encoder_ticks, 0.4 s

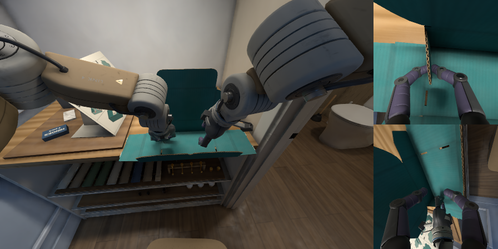R joints 132 10 -99 116 -69 0 30, 423 -49 126, 51 19 -84, -85 25 -46, 33, tips 0 -25 146, 0 25 147. L joints 118 2 -114 96 -69 -7 -75, 494 98 16, 48 5 -88, 19 -98 5, 0, tips 0 -3 142, 0 -17 142. Torso joints 356. Base. Head 1 40. Camera 120 1 414, 76 1 -65, 2 -100 0
3554,2163,918,3364,1262,2043,2390,33,0,-25,146,0,25,147,3393,2075,753,3140,1261,1967,1193,0,0,-3,142,0,-17,142,356,0,0,2048,2058,2506

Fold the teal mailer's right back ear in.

3563,2128,805,3134,1272,2083,1988,34,0,-25,146,0,25,147,3375,2077,744,3138,1275,1958,1189,0,0,-8,139,0,-5,140,355,0,0,2048,2057,2507
